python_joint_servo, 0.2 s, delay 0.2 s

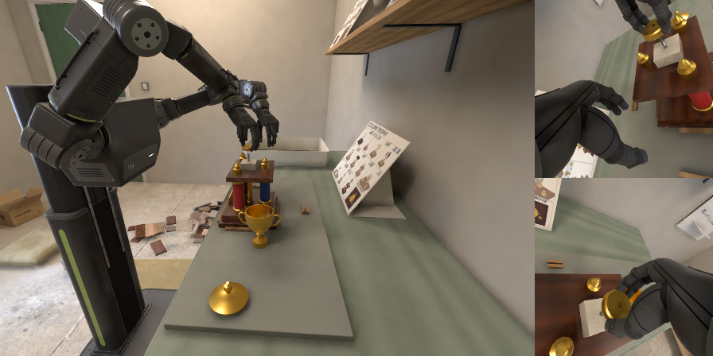R joints 142 -4 -123 97 112 -81 125, 462 21 250, 0 0 -100, 71 -70 0, 35, tips 13 15 104, 21 63 105, 6 62 105, -8 36 47, -18 35 43. L joints 114 58 -104 108 108 -56 -8, 504 171 228, 1 0 -100, -57 82 -1, 58, tips 13 -4 105, 20 -74 105, 5 -74 105, -8 -34 55, -18 -33 50. Torso joints 673. Base. Camera 567 -709 440, -6 93 -37, 100 6 0
right.servo_j([2.481, -0.066, -2.146, 1.693, 1.961, -1.409, 2.182])
right.gripper.move(0.035)
right.move_thumb(0.013, 0.015, 0.104)
right.move_index(0.021, 0.063, 0.105)
right.move_middle(0.006, 0.062, 0.105)
right.move_ring(-0.008, 0.036, 0.047)
right.move_little(-0.018, 0.035, 0.043)
left.servo_j([1.997, 1.018, -1.808, 1.888, 1.890, -0.976, -0.132])
left.gripper.move(0.058)
left.move_thumb(0.013, -0.004, 0.105)
left.move_index(0.020, -0.074, 0.105)
left.move_middle(0.005, -0.074, 0.105)
left.move_ring(-0.008, -0.034, 0.055)
left.move_little(-0.018, -0.033, 0.050)
torso.move(0.673)
base.move(0.000, 0.000, 0.000)

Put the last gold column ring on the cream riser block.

right.servo_j([2.463, -0.066, -2.155, 1.710, 1.950, -1.393, 2.200])
right.gripper.move(0.021)
right.move_thumb(0.014, 0.027, 0.102)
right.move_index(0.019, 0.056, 0.104)
right.move_middle(0.005, 0.056, 0.103)
right.move_ring(-0.009, 0.036, 0.047)
left.move_little(-0.017, -0.033, 0.049)
